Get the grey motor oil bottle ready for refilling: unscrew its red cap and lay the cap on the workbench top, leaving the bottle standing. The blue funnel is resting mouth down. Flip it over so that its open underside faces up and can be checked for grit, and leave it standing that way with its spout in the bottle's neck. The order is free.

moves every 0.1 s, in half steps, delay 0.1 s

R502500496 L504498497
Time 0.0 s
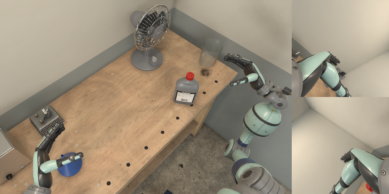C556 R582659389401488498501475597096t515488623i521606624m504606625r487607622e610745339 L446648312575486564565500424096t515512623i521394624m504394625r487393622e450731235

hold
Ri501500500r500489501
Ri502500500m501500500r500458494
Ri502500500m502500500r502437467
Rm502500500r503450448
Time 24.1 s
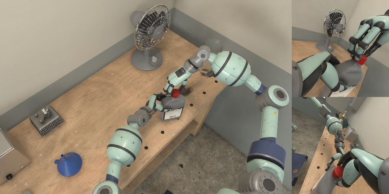C556 R533705395499600500407499462035t511522624i525571625m506572625r489543556e625675364 L528726393583553519522500403050t516485624i521419625m504419625r488422621e474697279

Rt499497499i500504500m500504500
Rt501492500i499508500m500508500r500499504
Rt503492500r500499505 Lt500471493i499517498m500509499
Rt504495501r501499505
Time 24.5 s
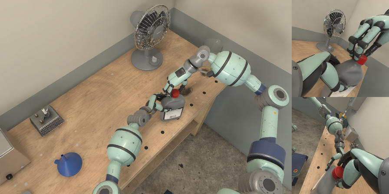C556 R533705395500600500407500462043t510518624i525575625m506576625r489542557e625675364 L528726393583553519522500403050t516485624i521419625m504419625r488422622e474697279

Rt503499500m500501500r501499505
Rr500499505
R503500499501514498500t501501500r500499504
R503500499501550498500e509494496
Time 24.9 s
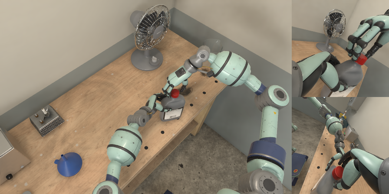C556 R533705395500600500407500462051t514514624i524579625m506580625r490541564e625675364 L528726393583553519522500403051t516485624i521419625m504419625r487422622e474697279

R504498497500580500500
R504496496500588500500
R504498497500586500500
R501500498502584501500
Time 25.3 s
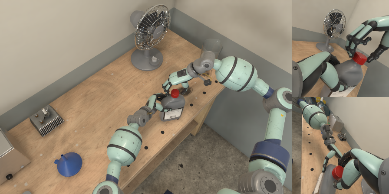C556 R534705395501600500400501509050t515514624i524579625m506580625r490540566e633675361 L528726393582553519522500403051t515485624i521419625m504419626r487422622e474697279

R501500498502584501500
R501498498500586500500
R501496498500590500500e453484523
R501498498500592500500
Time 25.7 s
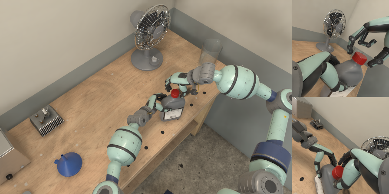C556 R534705395500600500424500565050t515514624i524579625m506580625r490540566e634674360 L528726393583553519522500402051t515485624i521419625m504419626r487422622e474697279

R502498496501594498500
R502498496501572498500
R499498497503536499500
hold
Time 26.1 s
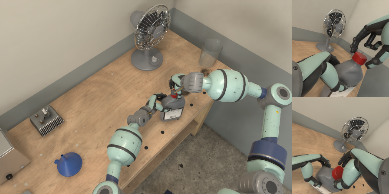C556 R533705395500600500475500597050t515514624i524579625m506580625r490540566e625671364 L528726393583553519522500402051t515485624i521419625m504419626r487422622e474697279

R504500497
Rt500504500i500496500m500496500
Rt500507500i500493500m500493500
Rt500510500i500490500m500490500
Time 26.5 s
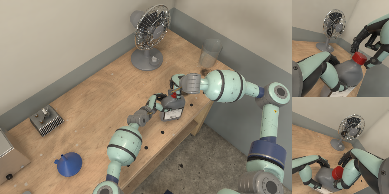C556 R533705395500600501480499598049t515515624i524578625m506579625r490540566e624671364 L528726393583553519522500402051t515485624i521419625m504419626r487422622e474697279

Rt500511500i500490500m500490500
Rt500498500i500495500m500495500
Rt500501500i500499500m500500499
Rt501514497i499494498m500495498r500500499
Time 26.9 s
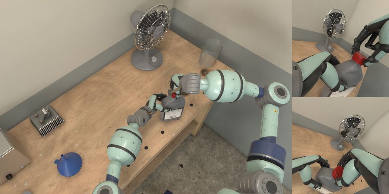C556 R533705395500600501480499598034t515520625i524569626m506570626r490540566e624671364 L528726393583553519522500402051t515485624i521419625m504419626r487422622e474697279

Rt502527493i498489497m500490496r500500497
Rt503532489i498485495m499486495
Rt503531490r500500497
R503498499497476501500t503531490i498483495m499485495r500500497
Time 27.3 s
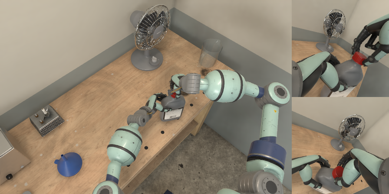C556 R533705395500600501479499598031t515523624i524569625m506569625r490540563e624671364 L528726393583553519522500402051t515485624i521419625m504419626r487422622e474697279

R503498499497438501500
R504498497499414502500r500500497
R504498497499406502500e526508488
R503498499499408502500m501487495r500501497
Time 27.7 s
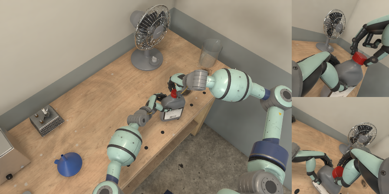C556 R533705395501600500446500584031t515522624i524568625m505568625r490540560e631673362 L528726393583553519522500402051t515485624i521419625m504419626r487422622e474697279

R503498499499412502500
R504498497499416502500
R504498497499416502500r500501499
R504498497499414502500
